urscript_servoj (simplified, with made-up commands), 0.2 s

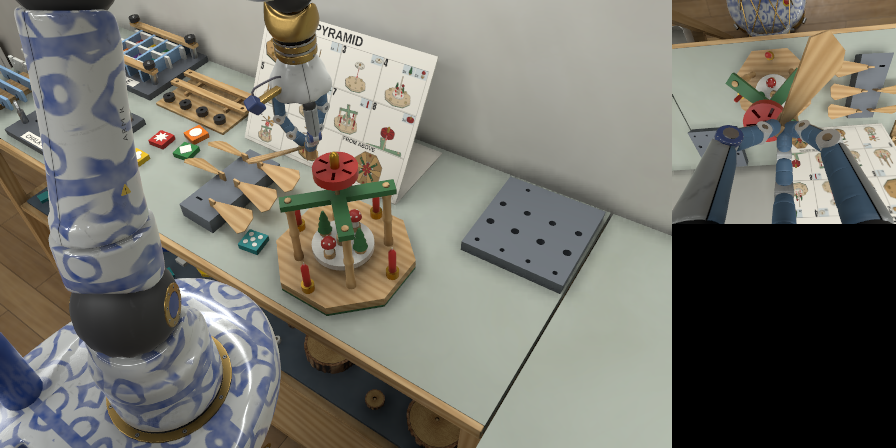R joints -33 15 -26 110 8 58 -52, 456 76 290, 0 0 -100, 56 83 0, 1, tips 0 -13 145, 6 5 146, -5 3 146. Torso joints 566. Base. Camera -89 -444 879, 52 46 -72, 60 -80 -8
servoj([-0.5825, 0.2536, -0.4554, 1.9113, 0.1360, 1.0100, -0.9059])
rq_move(253)
set_thumb([0.000, -0.013, 0.145])
set_index([0.006, 0.005, 0.146])
set_middle([-0.005, 0.003, 0.146])
set_torso([0.566])
set_base([0.000, 0.000, 0.0000])

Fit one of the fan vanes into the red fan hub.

servoj([-0.5521, 0.2551, -0.4540, 1.9197, 0.1276, 0.9973, -0.9889])
rq_move(255)
set_thumb([0.000, -0.002, 0.140])
set_index([-0.009, -0.005, 0.136])
set_middle([0.011, -0.006, 0.135])
set_base([0.000, 0.000, -0.0001])
